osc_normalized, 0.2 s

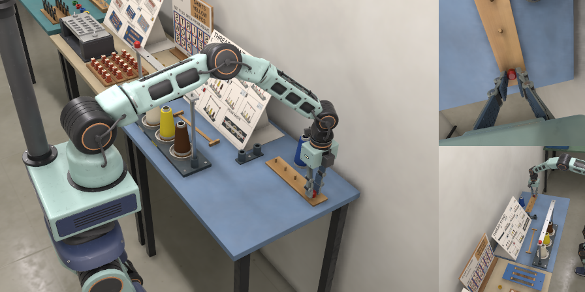R 656 -110 36, 0 0 -100, 100 5 0, 20. Base. Camera -187 -1024 1151, 38 69 -62, 87 -49 0

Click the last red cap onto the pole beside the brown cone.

[-0.013, 0.014, 0.093, 0.000, 0.000, 0.000, 1.00, 0.000, 0.000, 0.000]
